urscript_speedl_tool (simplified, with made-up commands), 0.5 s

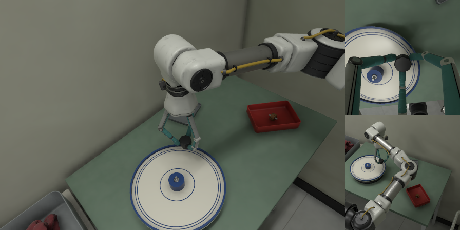R -22 544 419, 0 100 0, 100 0 8, 32, tips 0 -21 199, 20 12 199, -20 12 199. Base. Camera 667, -8 71 70, 99 11 0

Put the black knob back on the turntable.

speedl(in_tool([-0.144, -0.068, -0.005, -0.01, 0.00, -0.35]), a=5)
rq_move(230)
set_thumb([0.000, 0.000, 0.000])
set_index([0.000, 0.000, 0.000])
set_middle([0.000, 0.000, 0.000])
set_base([0.000, 0.000, 0.000])
